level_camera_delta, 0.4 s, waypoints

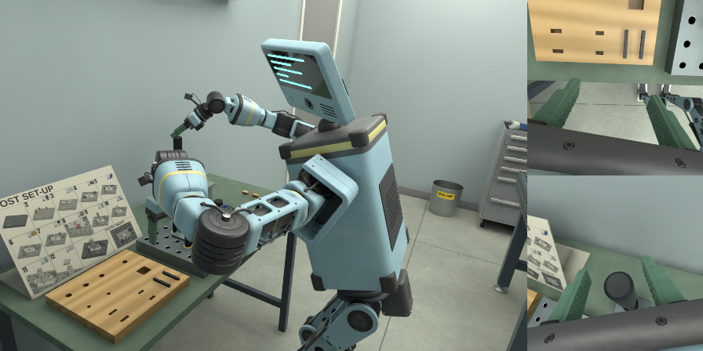R -332 389 1463, -77 64 -2, -2 0 100, 61. L -228 514 876, -10 99 9, 63 0 77, 79. Base. Camera 719, 2 35 94, 100 -6 0

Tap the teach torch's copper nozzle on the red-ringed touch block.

R500555500499500500500 L500500500 B500500500
